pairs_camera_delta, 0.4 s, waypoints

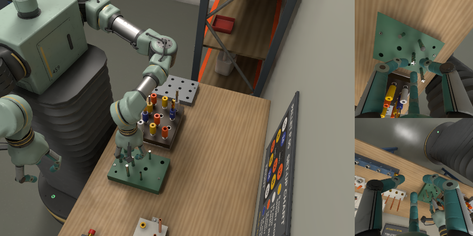R -378 141 836, -5 62 78, 41 -70 58, 45, tips 0 -31 146, 26 15 146, -26 15 146. L -163 129 1076, -5 62 78, -81 44 -40, 29, tips 0 22 147, 19 -11 146, -19 -12 147. Base. Camera 1041, 5 -62 -78

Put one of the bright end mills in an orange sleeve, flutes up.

R: position x=+0 y=+1 z=+0 rotation rx=+0.0 ry=+0.1 rz=+0.0 grip=+1 thumb thumb_x=+0 thumb_y=+0 thumb_z=-1 index index_x=+0 index_y=+0 index_z=+0 middle middle_x=+0 middle_y=+0 middle_z=+0 | L: position x=+0 y=+6 z=+7 rotation rx=+0.0 ry=+0.1 rz=+0.1 grip=-6 thumb thumb_x=+0 thumb_y=-6 thumb_z=+0 index index_x=-4 index_y=+2 index_z=+0 middle middle_x=+5 middle_y=+3 middle_z=+0 | base forward=+0 left=+0 turn_left=+0.0
